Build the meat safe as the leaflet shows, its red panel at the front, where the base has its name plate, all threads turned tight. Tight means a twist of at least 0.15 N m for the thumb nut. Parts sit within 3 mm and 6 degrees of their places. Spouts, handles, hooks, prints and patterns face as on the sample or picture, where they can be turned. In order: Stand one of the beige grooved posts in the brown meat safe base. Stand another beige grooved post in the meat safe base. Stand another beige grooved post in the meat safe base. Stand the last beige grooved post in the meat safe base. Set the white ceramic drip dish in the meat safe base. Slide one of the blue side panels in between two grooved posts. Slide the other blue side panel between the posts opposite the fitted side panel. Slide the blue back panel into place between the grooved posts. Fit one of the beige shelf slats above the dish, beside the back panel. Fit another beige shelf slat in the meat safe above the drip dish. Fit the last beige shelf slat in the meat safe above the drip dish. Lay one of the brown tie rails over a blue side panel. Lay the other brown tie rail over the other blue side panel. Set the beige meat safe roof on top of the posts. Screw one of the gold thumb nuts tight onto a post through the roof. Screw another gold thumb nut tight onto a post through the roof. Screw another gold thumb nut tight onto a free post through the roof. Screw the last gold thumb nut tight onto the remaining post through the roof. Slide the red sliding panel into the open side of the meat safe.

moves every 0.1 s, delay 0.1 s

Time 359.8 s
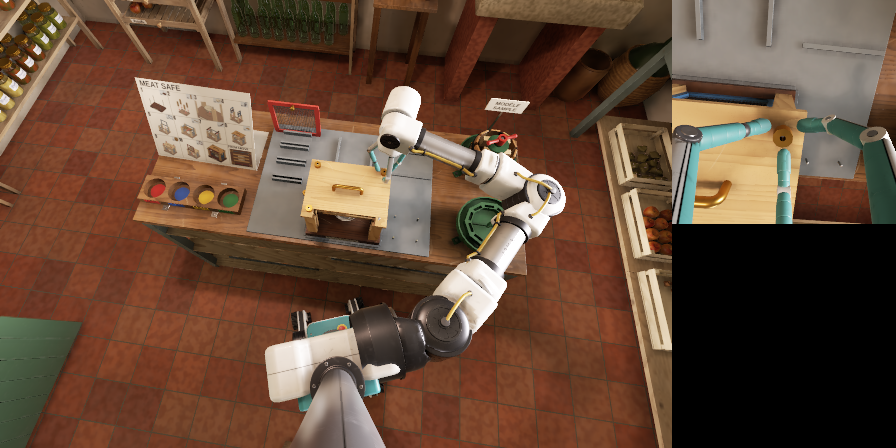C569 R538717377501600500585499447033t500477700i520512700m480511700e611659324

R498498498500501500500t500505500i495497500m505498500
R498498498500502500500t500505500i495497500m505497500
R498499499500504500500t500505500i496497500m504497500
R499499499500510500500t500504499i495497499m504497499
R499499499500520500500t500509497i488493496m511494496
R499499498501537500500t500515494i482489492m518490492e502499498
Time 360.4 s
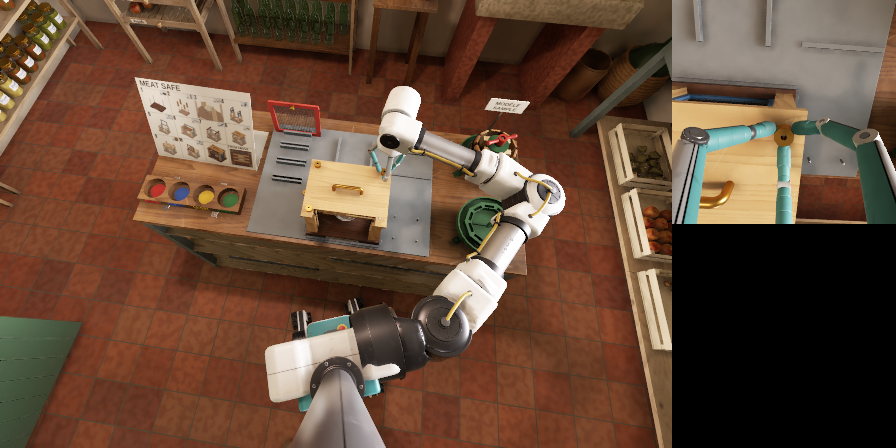C569 R538717377500600499582499443019t500484700i514508700m486508700e611659324

R499499498501554500500t500515494i480489491m518489492
R499498498501566500500m517490493
R499498498500571500500t500515495i479489491m518490493e500498500
R499498498500573500500
R499498498500574499500
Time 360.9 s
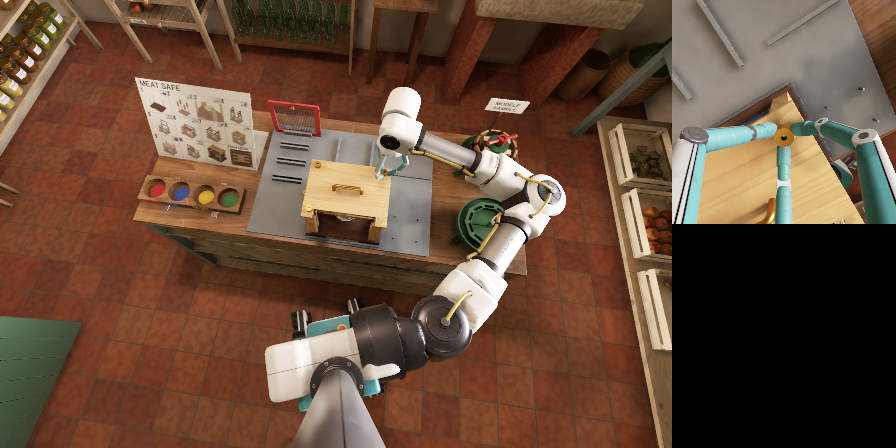C569 R538717377500600500527500404015t500485698i512507699m488506698e611659324

R499498498500575499500
R499498498500575499500e500499500
R499498498500574499500
R498498498500574499500
R498498498501574500500
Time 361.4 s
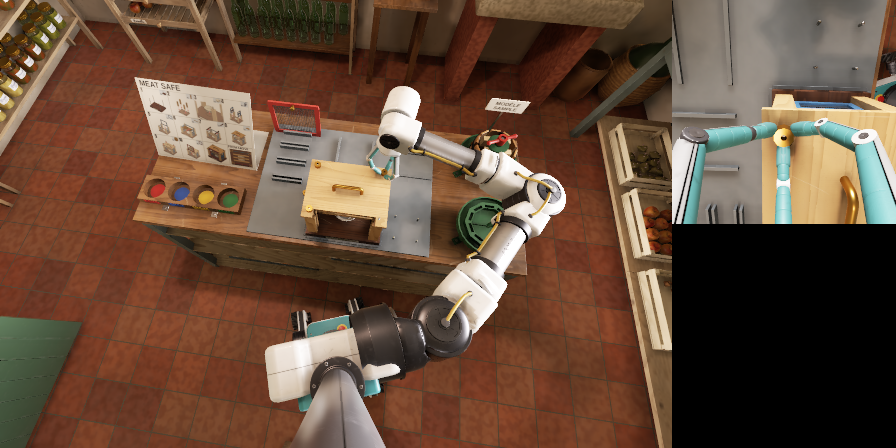C569 R538717377501600499433500425015t500485698i512507699m488506699e611658324

R498498498501575500500e501499499
R499498498501575500500
R498498499500575500500
R498498499500574500500i481487491m520491492
R498498499500574500500
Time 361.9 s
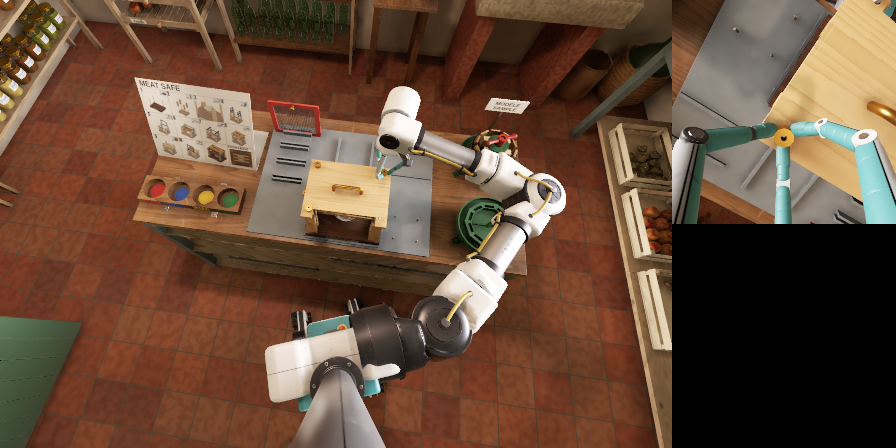C569 R538717377500600500400500507015t500485698i512507699m488506699e611658324

R499498499500574499500e500499500
R498498499500574499500
R498498498500575499500
R499498498501575500500
R499498499501575500500e502499498
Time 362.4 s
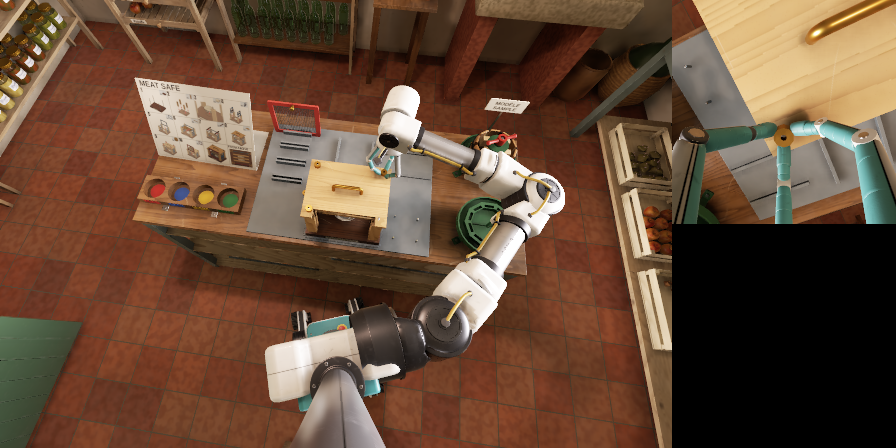C569 R538717377501600499462501592015t500485698i513507699m488507699e610658324

R499498499501574500500i479489491m519490492
R499498499500574500500
R499499499500574500500
R499499499500575500500e502500498
R499498499501575499500
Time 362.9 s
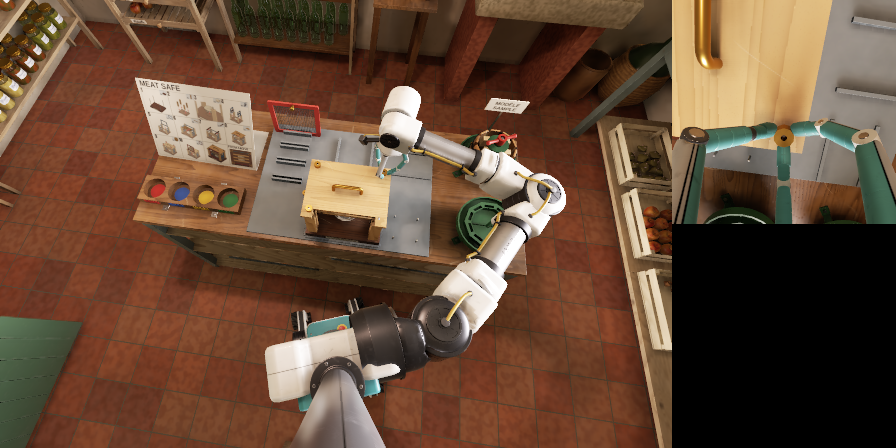C569 R538717377500600499558501582015t500485698i512507699m488506699e611658324

R499498499501575499500
R499498499501571499500
R499499499500552500500e504498497
R499499499500530500500
hold
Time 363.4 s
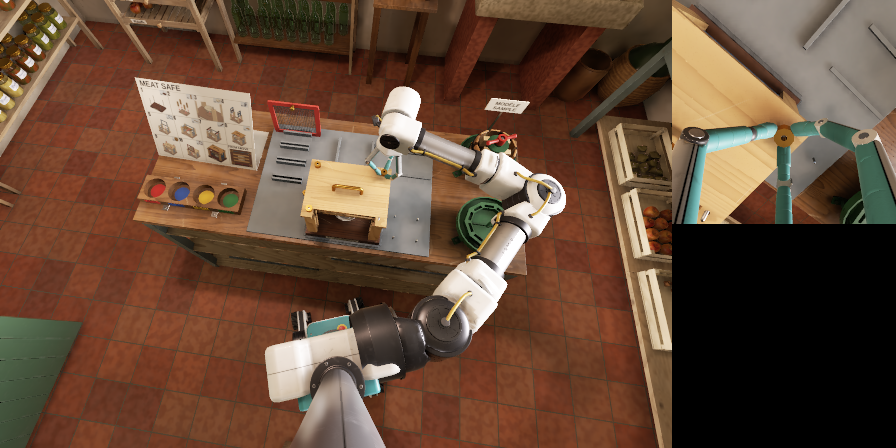C569 R538717377500600500600500500015t500486698i512507699m488506699e611658324

hold
hold
hold
R500498499500498500500t500510497i485490494m515493495
R500498499500492500500t500504499i495497498m505498498
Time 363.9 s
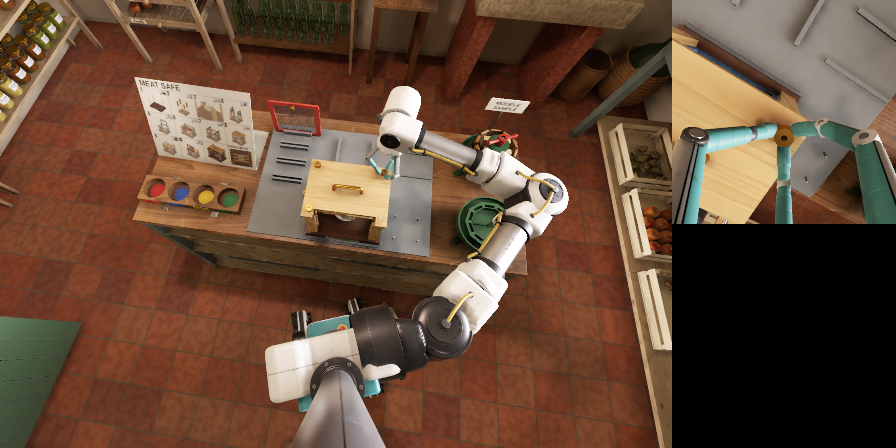C569 R538717377500600499599500489015t500486698i512507699m488506699e611657324

R499498499500473500500t500499500i500501500m499500500
R499499499500452500500t500499500i501501500m499501500
R499499499500436500500t500499500i502500500m499501500
R499499499500429501500t500498500i503500500m499502500
R499499499500426501500t500495500i506502500m496503500e502500498
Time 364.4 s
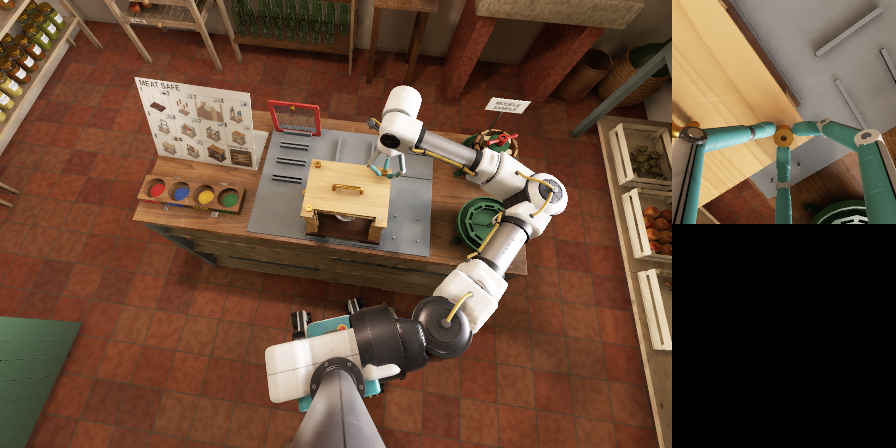C569 R538717377500600499592500539020t500483699i514509699m486507699e611657324

R499498499500424501500t500494500m495503500
R499498499500424500500t500496500m496503500
R498498499500424500500
R498499499500424500500e500500500
R498499499500424500500t500500501
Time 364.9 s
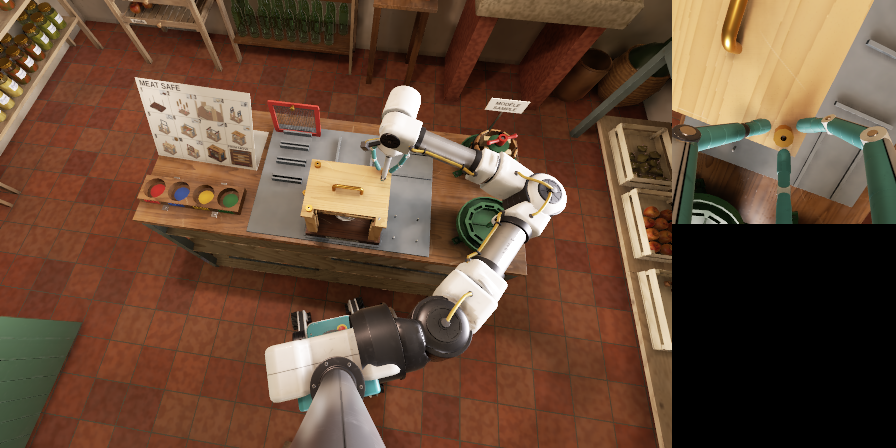C569 R538717377500600499515501599033t500477699i520511699m480511699e611658324

R498499499500423500500
R498498499500423500500
R498499498499423500500e500499500
R499499498499424500500
R499499498499424500500
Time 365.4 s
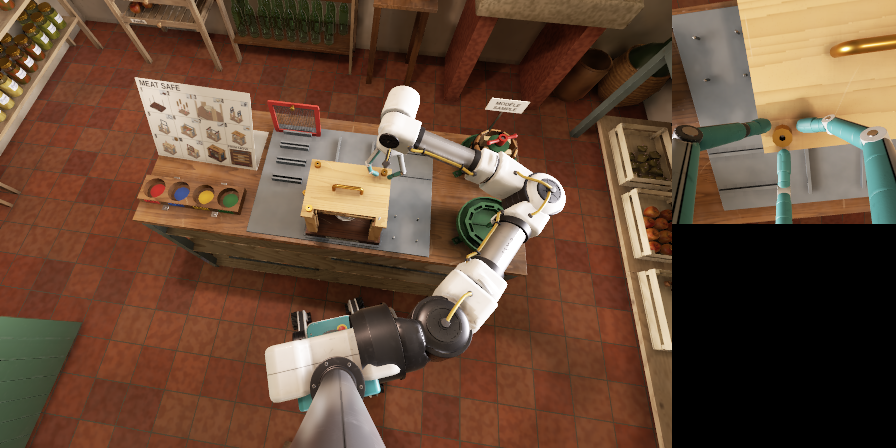C569 R537717377500600499422501563033t500477700i520511699m480511699e611658324

R499498498500424500500
R499498498500424501500
R499498498500424501500e502500498
R500499498500424500500
R500499498500423500500
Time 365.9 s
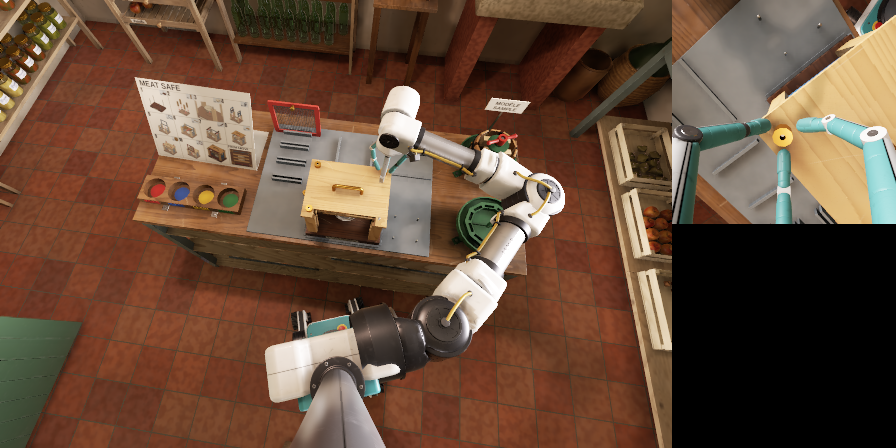C569 R537717377500600499406500466033t500477700i520511699m480511699e611658324

R500499498500423500500
R500499498500424500500e502499498
R500499498500424500500
R499499498500424500500
R499499499500423501500
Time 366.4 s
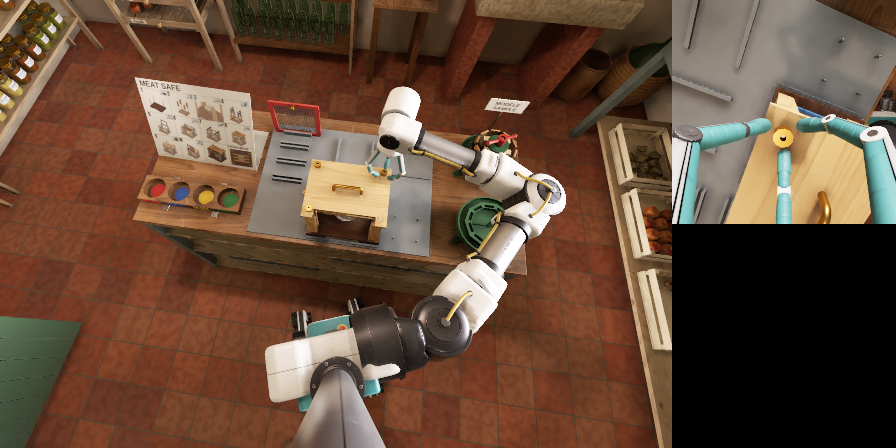C569 R538717377501600500482500402033t500477700i520511699m480511699e611658324

R499499499500423501500
R500499499500424500500e501499499
R500498499500428500500
R500498499500447500500
R499498499500469500500
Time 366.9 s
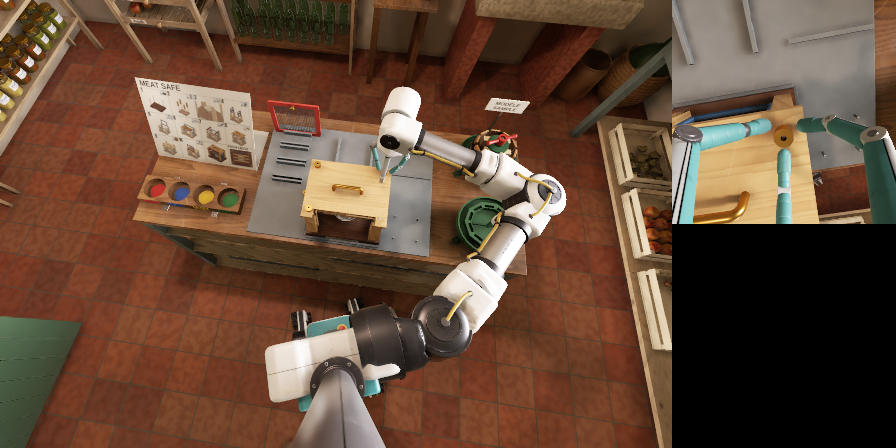C569 R538717377500600500574500432033t500477700i520511699m480511699e611658324

hold
R499499498500495500500
hold
hold
hold
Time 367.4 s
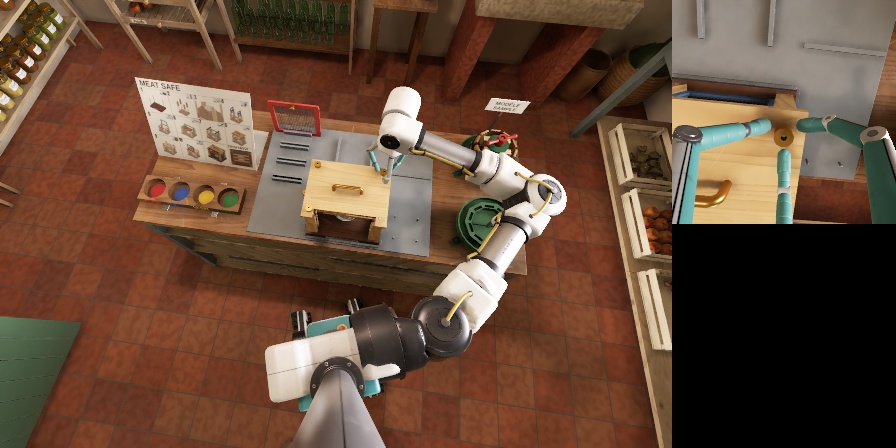C569 R538717377500600500585500447033t500477700i520511699m480511699e611658324

R499498499500501500500t500504500i498499500m502499500
Rt500506500i496498500m504498500
R499498499500502500500t500506500i496498500
R499498499500504500500t500505500i496498500m504498500
R499499499500511500500i496498500m503498500
R500499499500520500500t500502499i499499500m501499500
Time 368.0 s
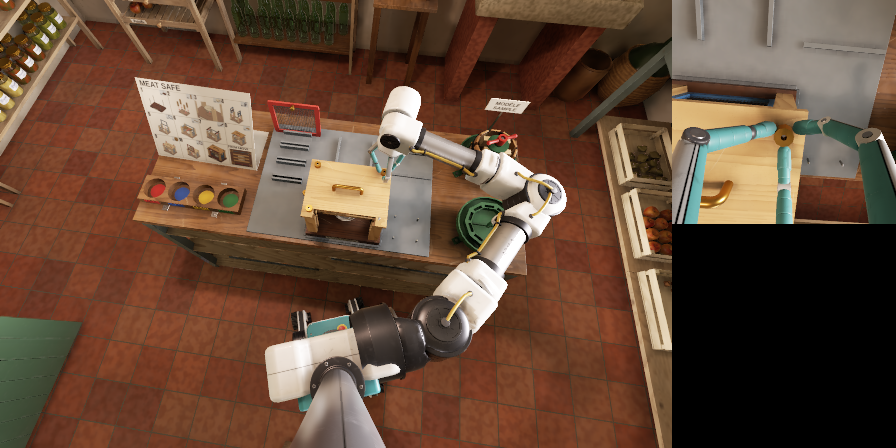C569 R538717377500600499583500445021t500484700i515509699m485509699e611658324

R500499498500538500500t500506497i494496497m505497498
R499499498501554499500t500509497i490495496m508495497
R499499498501566499500t500507498i493497498m506496498e500498500
R499498498500571499500t500509497i491496497m508495497
R499498498500573500500t500511497i489494496m510494496
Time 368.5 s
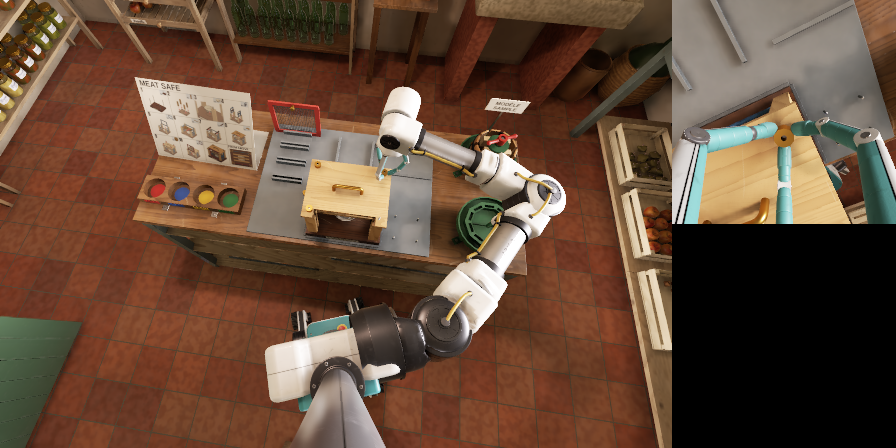C569 R538717377500600500546500411017t500485699i513507699m487508698e611659324

R499498498500574500500t500512496i487493495m511493495
R499498498500574500500t500513496i486492495m513491495
R498498498500575499500t500515495i484491493m514490494e500499500
R498498498500575499500t500516494i482490492m516489493
R498498499500575499500
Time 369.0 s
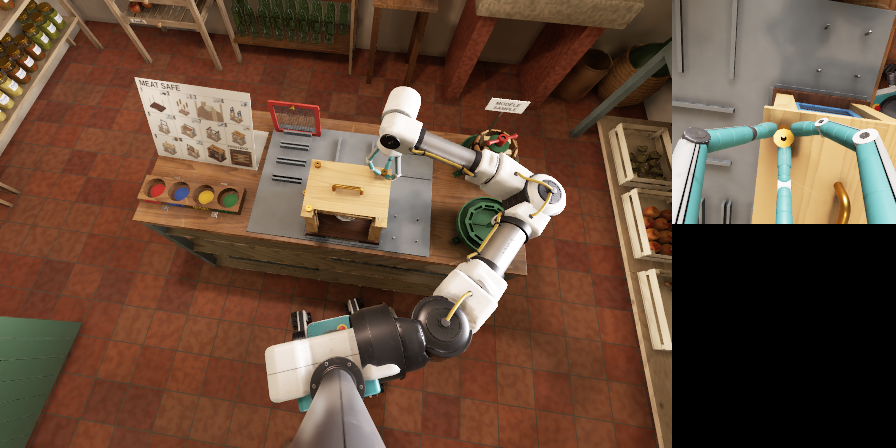C569 R538717377500600499441500419016t500486699i512507698m488507698e611658324

R498498499501574500500i483490493
R498498499501574500500e501499499
R498498499501574500500
R498498499500575500500
R499498499500575500500
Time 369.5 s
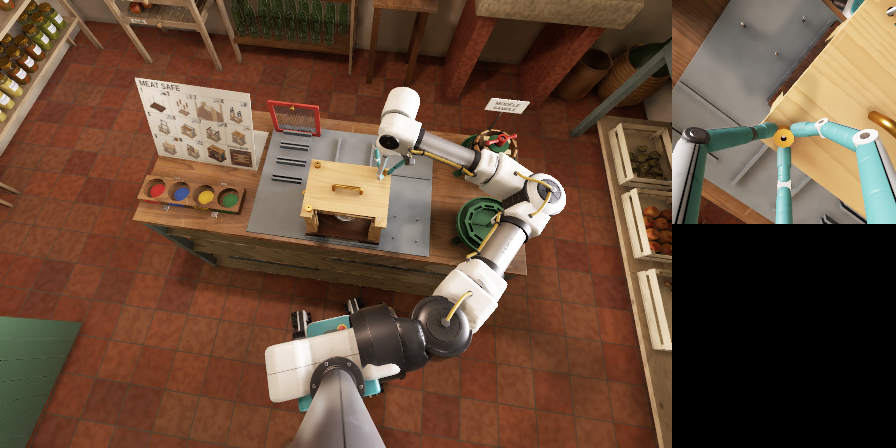C569 R537717377500600500400500506015t500486699i512507698m488507698e611658324

R499498499500575500500
R499498499500575499500e500499500
R499498499500574499500
R499498499500574499500
R499498499501574500500
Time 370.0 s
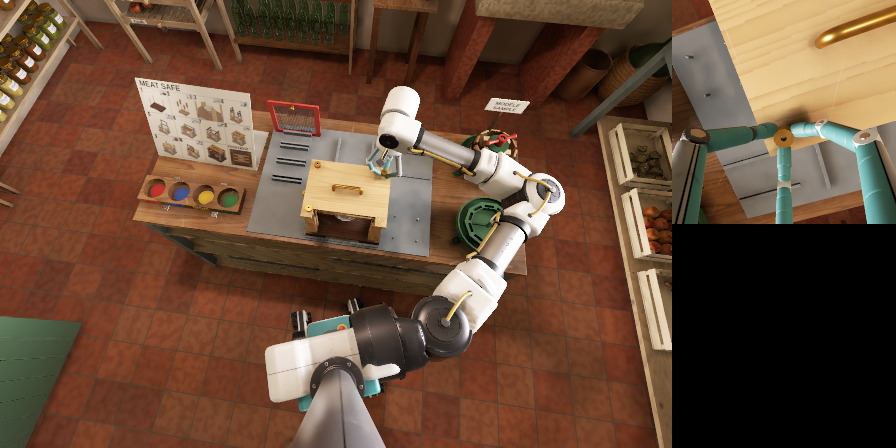C569 R537717377501600499453501588015t500486699i512507698m488508698e610658324

R499498499501575500500i484489493m516488493e502499498
R499498499501575500500
R500498499500575500500
R500499499500575500500
R500499499500575500500e502500498
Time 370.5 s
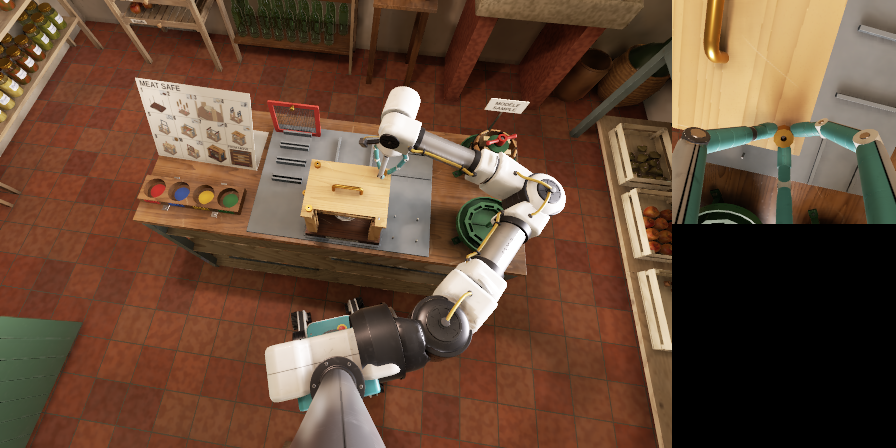C569 R538717377500600499549501587015t500486699i512507698m488507698e611658324

R499498499501575499500
R499498498501574499500
R499498498501571499500e501498499
R500498498500552500500
Ri484488493m515487493
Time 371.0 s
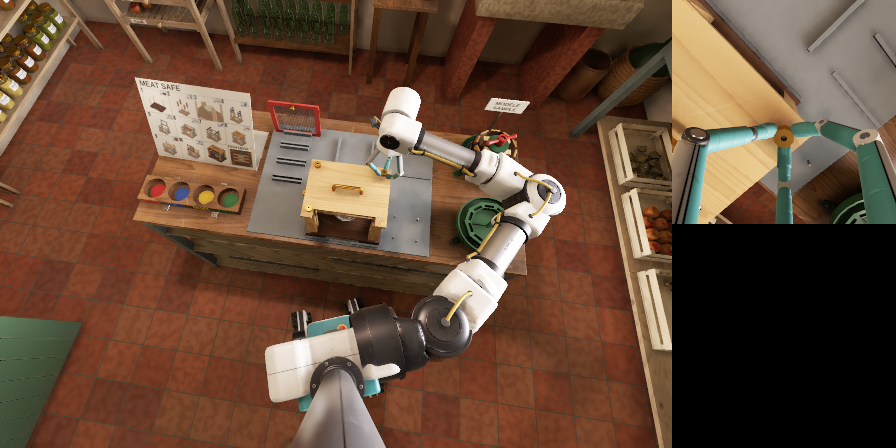C569 R538717377500600500600500506015t500486699i512507698m488507698e611658324

R500498499500513500500
hold
hold
hold
R499498499500498500500t500512496i488491495m512491495
R499498499500492500500t500504499i496497499m504497499
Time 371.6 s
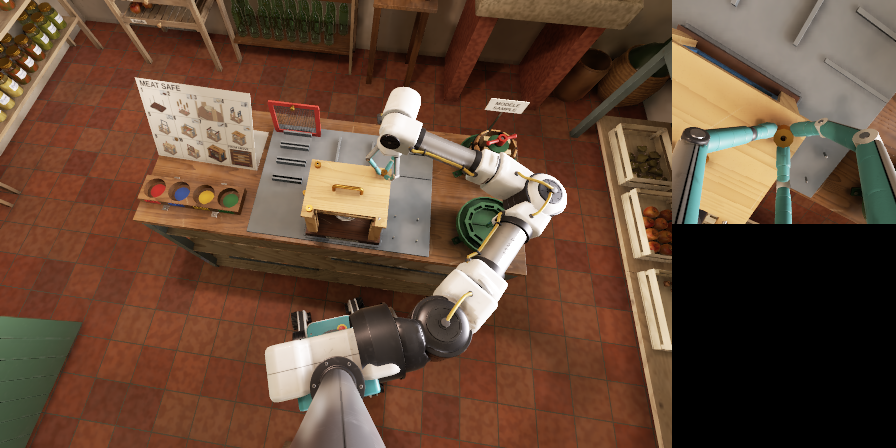C569 R538718377500600499599500488016t500486699i512507698m487506698e611658324

R499498499500473500500t500499500i501500500m499500500
R499499499500452500500t500499500i501501500m499501500
R499499499500436500500t500499500i502500500m499501500
R499499499500428500500t500498500i502500500m498501500e500500500
R499499499500426500500t500495500i504502500m496502500
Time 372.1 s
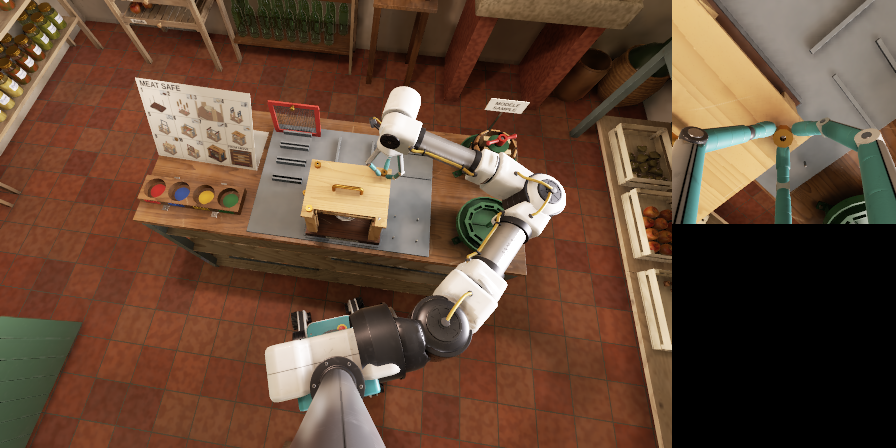C569 R538717377500600500596500529020t500483699i514508699m485507699e611658324

R499499499500424501500t500495500i505503500m496503500
R498499499499424501500
R498499499499424500500m499502501e500499500
R498499499500424500500i501501501m499501501
R498498499500424500500
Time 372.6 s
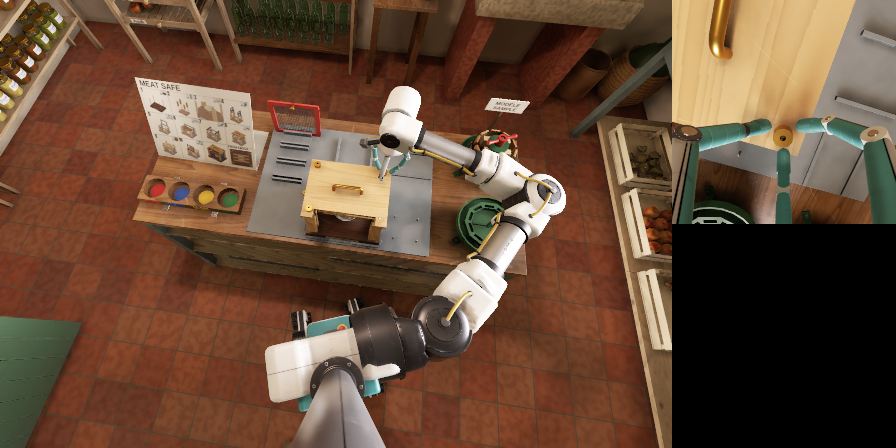C569 R538717377500600499525501597032t500477699i519511699m481511699e611658324

R498498498500423500500
R499498498500423500500
R499499498500423500500e501501499
R499499498500424500500
R499499498499424500500
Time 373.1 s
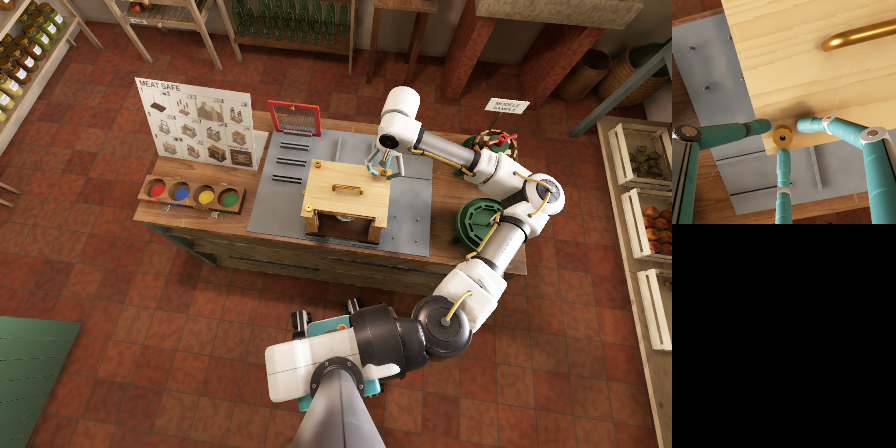C569 R538717377500600500437501578033t500477699i520512700m480511700e611659324

R499499498499424500500e503499498
R499499498499424500500
R499498498500424500500
R499498498500424501500
R499498498500423501500e503499497
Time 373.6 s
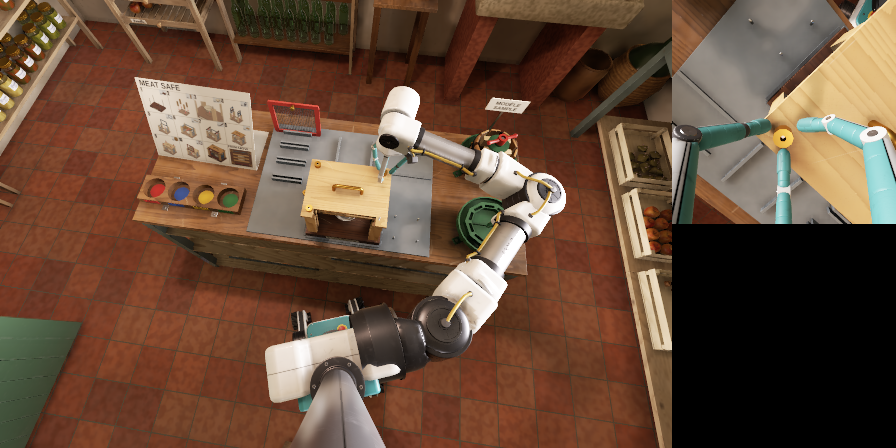C569 R538717377501600499403500476033t500477699i520512700m480511700e611658324

R500499498500423500500
R500499499500423500500
R500499499500424500500
R499499499500424500500
R499499498500424500500e501499499
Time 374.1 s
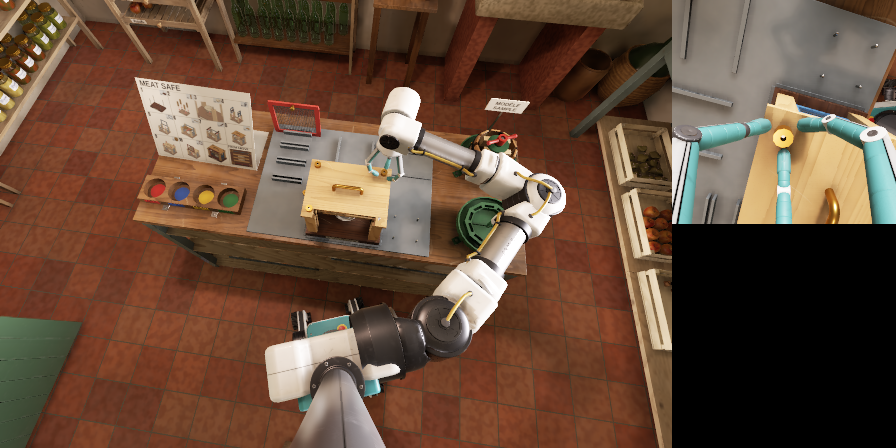C569 R538717377500600500472500404033t500477699i520512700m480511700e611658324

R499499498500424500500
R500498499500424501500
R500498499500427501500
R500498499500446501500
R499499499500469500500
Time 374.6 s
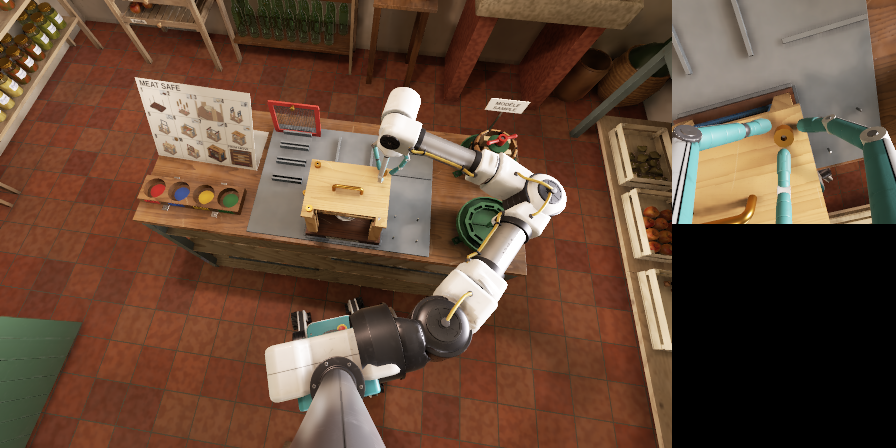C569 R538717377500600500567500426033t500477699i520512700m480511700e611658324

hold
R499499499
hold
hold
Rt500502500i497498500m503499500
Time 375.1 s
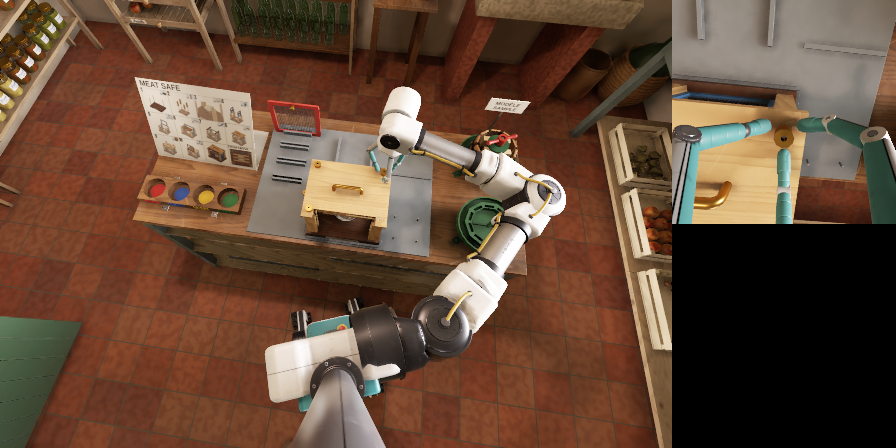C569 R538717377500600500585500447033t500477699i520512700m480511700e611659324

R500498498500501500500t500504500i495497500m505498500
R500498498500502500500t500504500i495497500m505497500
R499498498500504500500t500504500i495497500m504497500
R499498498500510500500t500504500m503498500
R499499499500520500500t500503499i495497498m504498498
R499499498500537500500t500507497i489494495m510495496e501498499
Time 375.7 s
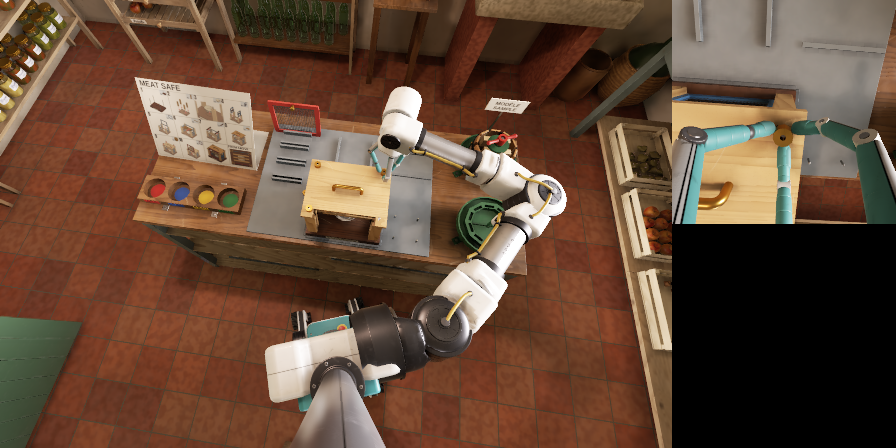C569 R538717377500600500582500443020t500483699i514508700m486508700e611659324

R499499498500554499500t500509497i486493495m512493496
R498498498500566499500t500510497i485493494m512491495
R498498499500571499500
R498498499501573500500e501499499
R498498499501574500500
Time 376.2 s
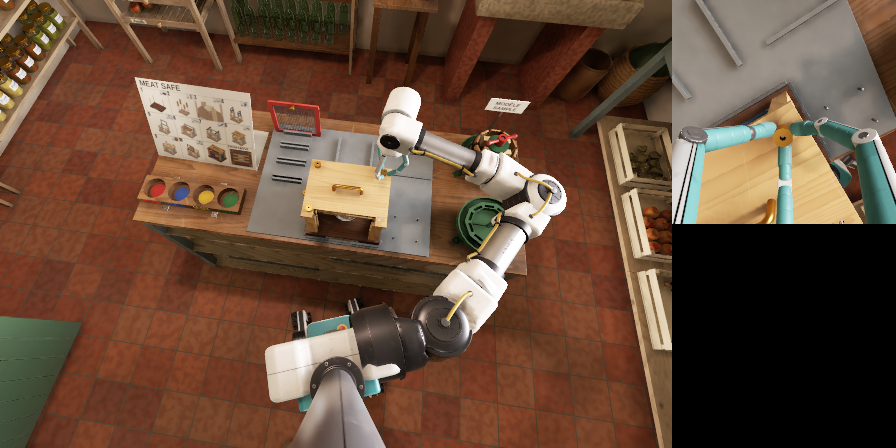C569 R538717376500600499528499404016t500484698i512507699m489507699e611658324

R499498499501575500500
R499498499500575500500
R499498499500575500500e501500499
R499499499500575499500
R499499499500574499500m510490495
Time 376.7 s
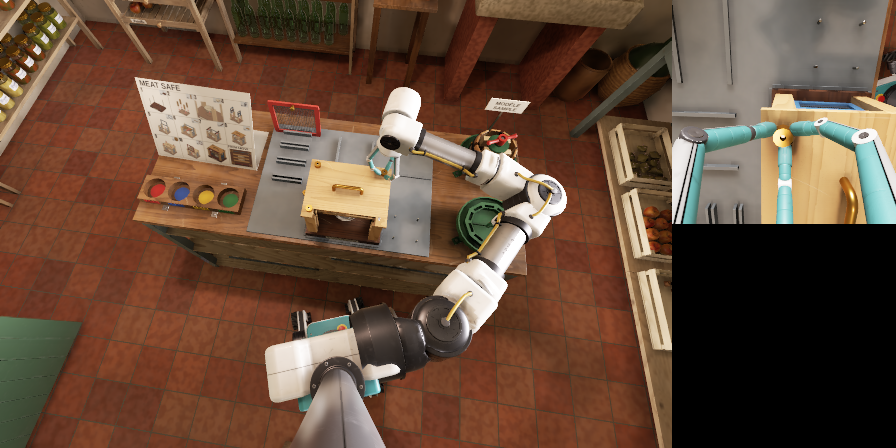C569 R538717377500600500433500425016t500485698i512507699m489508699e611658324

R499498499500574499500e500499500
R499498499500574500500
R499498500500575500500
R500499499500575500500
R500499499500575500500e501500499
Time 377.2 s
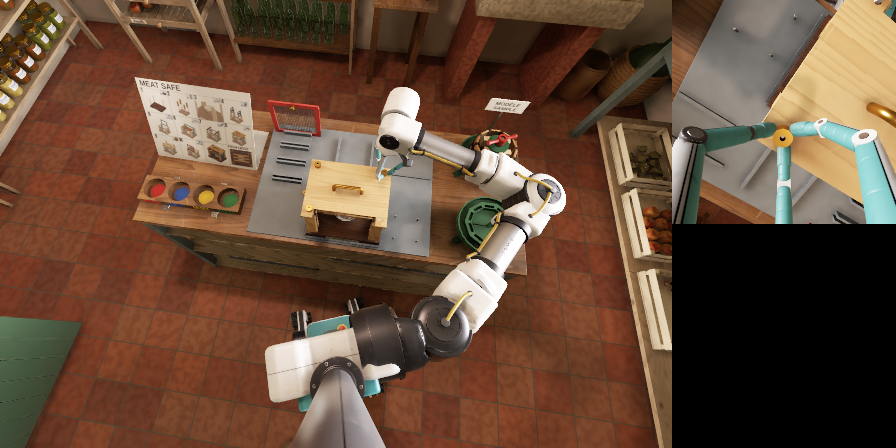C569 R538717377500600500401500516016t500484698i512507699m488507699e611658324

R500498499500575499500
R500498499500574499500
R500498499500574499500t500510497i485492495m512489495e503497498
R500499498501574500500t500512496i483491494m514488494
R500498498501575500500t500509497i487493495m511490495
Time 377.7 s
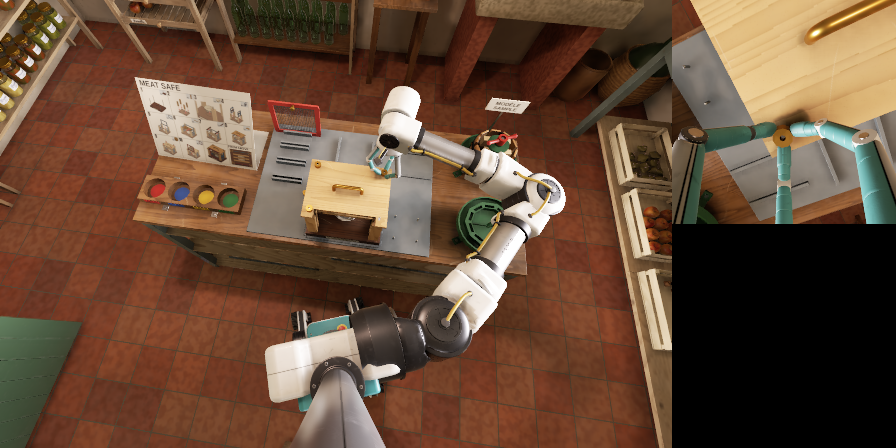C569 R538717377500600499462501592016t500484698i512507699m488507699e611658324

R500499498501575500500t500511496i484492493m513489494
R500499498500575500500t500513496i482491493m515488493
R500499498500575500500t500514495i480489492m517486492
R500498498500574500500t500509497i487493495m511490495e502499498
R499498498500574500500t500511497i485491494m513489495
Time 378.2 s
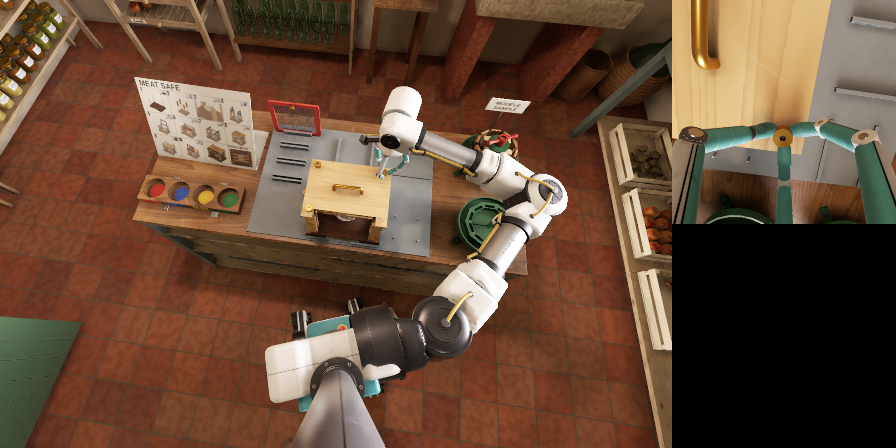C569 R538717377500600500558500581015t500485698i511507699m489507699e611658324

R499498498500574499500t500509497i487493495m510490495
R499499498500571499500
R499499498500552500500
R499498498501531500500
hold
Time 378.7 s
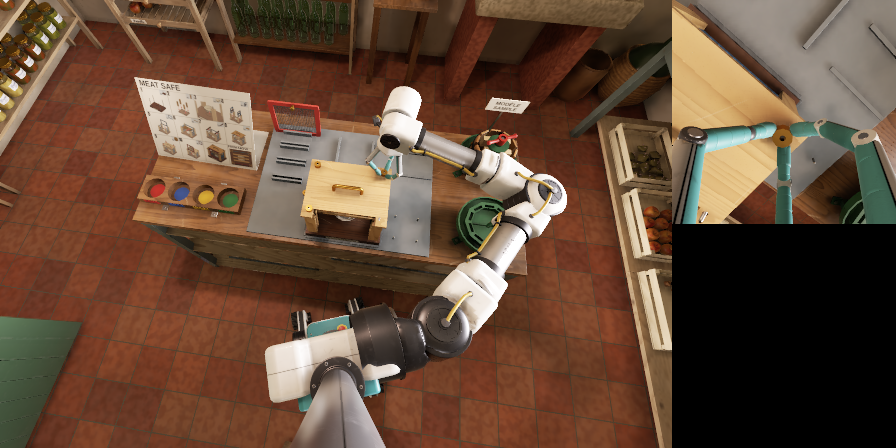C569 R538717377500600499600500500016t500484698i512507699m488507699e611658324

hold
hold
hold
R498499498500498500500t500507498i490494497m508493497
R498499498500492500500t500503499i497498499m503498499
